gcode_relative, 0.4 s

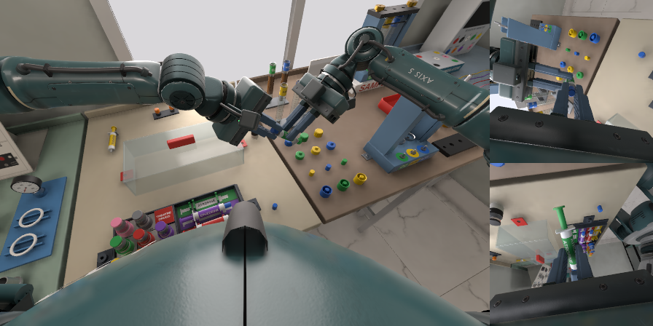R 442 -100 996, -34 61 -71, -87 -49 0, 15. L 421 -61 1021, 22 -73 -65, -33 57 -75, 11. Base. Head 0 52. Camera 104 0 1312, 62 0 -79, 0 -100 0

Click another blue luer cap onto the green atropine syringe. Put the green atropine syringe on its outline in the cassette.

T1 G91 G1 X0.0 Y0.0 Z0.0 A0.0 B0.0 C0.0 S0.0
T2 G91 G1 X3.7 Y-5.8 Z-5.8 A0.0 B0.0 C0.0 S0.4
